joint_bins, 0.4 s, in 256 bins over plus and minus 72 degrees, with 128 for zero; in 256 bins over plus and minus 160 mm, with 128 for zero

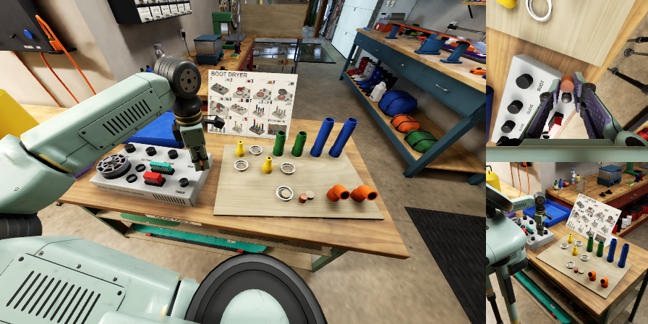R joints -93 106 69 117 65 101 34, 564 197 154, 0 -1 -100, -90 -44 1, 23. Torso joints 607. Base. Camera 235 12 518, 69 11 -72, 16 -99 0

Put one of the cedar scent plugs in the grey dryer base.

121 128 135 108 135 129 150 33 128 128 128 128
